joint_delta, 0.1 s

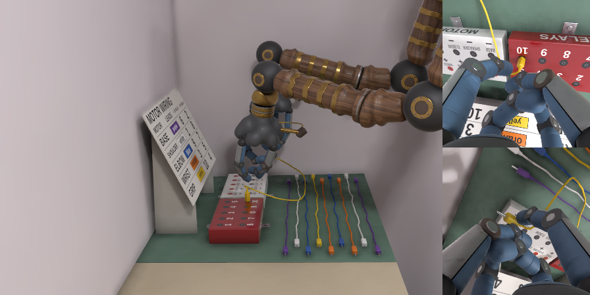R joints 30 12 -23 96 7 -107 -84, 616 -330 132, 2 4 -100, 19 98 4, 0, tips 0 17 153, 14 -1 179, 0 -24 111, -14 0 178. L joints -7 17 -25 87 11 -88 -12, 654 -65 120, 18 -18 -97, -69 68 -26, 0, tips 0 -9 163, 20 -1 179, 0 25 113, -20 0 179. Torso joints 603. Base. Camera 522 1474 600, 14 -96 -25, -99 -12 -6

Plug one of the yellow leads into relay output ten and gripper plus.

R499529486459498507429500t500504497i492500496m500498503r507500497 L500500500501500500500501t500497497i501500500m500501500r499500500 B500500500
